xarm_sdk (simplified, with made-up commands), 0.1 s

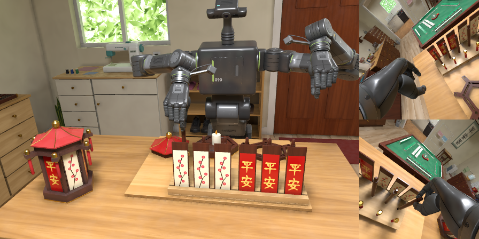R 668 -108 225, 8 0 -100, 100 0 8, 2, tips 15 33 124, 16 57 125, 6 44 70, -9 40 62, -21 39 56. L 507 316 291, 6 0 -100, -100 -1 -6, 18, tips 15 -24 124, 15 -70 126, 6 -43 74, -10 -40 66, -21 -39 59. Base. Camera 1505 74 589, -91 -21 -37, -20 98 -6
right.set_servo_cartesian([668.1, -108.5, 225.0, 175.6, -0.2, 90.1])
right.set_gripper_position(17)
right.move_thumb(15.1, 33.3, 123.8)
right.move_index(15.9, 57.0, 125.3)
right.move_middle(6.3, 43.6, 70.3)
right.move_ring(-9.5, 40.2, 61.9)
right.move_little(-20.6, 39.4, 56.0)
left.set_servo_cartesian([506.6, 316.2, 290.7, -176.5, 0.0, -89.6])
left.set_gripper_position(160)
left.move_thumb(15.2, -23.9, 124.0)
left.move_index(15.5, -70.4, 125.7)
left.move_middle(6.4, -43.4, 74.4)
left.move_ring(-9.9, -40.2, 66.4)
left.move_little(-21.4, -39.1, 59.1)
base.move(0.0, 0.0, 0.0)

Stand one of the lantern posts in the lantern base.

right.set_servo_cartesian([638.4, -104.4, 267.9, 175.5, 0.3, 89.6])
right.set_gripper_position(0)
right.move_thumb(16.0, 39.3, 122.8)
right.move_index(16.9, 50.0, 123.3)
right.move_middle(6.3, 43.6, 67.3)
right.move_ring(-9.5, 40.2, 58.9)
right.move_little(-20.6, 39.4, 54.0)
left.set_servo_cartesian([506.3, 316.2, 290.8, -176.5, 0.0, -89.6])
left.set_gripper_position(162)
left.move_thumb(15.3, -23.6, 124.1)
left.move_index(15.5, -70.5, 125.4)
left.move_middle(6.3, -43.4, 73.7)
left.move_ring(-10.0, -40.3, 66.8)
left.move_little(-21.0, -39.0, 59.0)
base.move(-0.1, 0.1, 0.0)
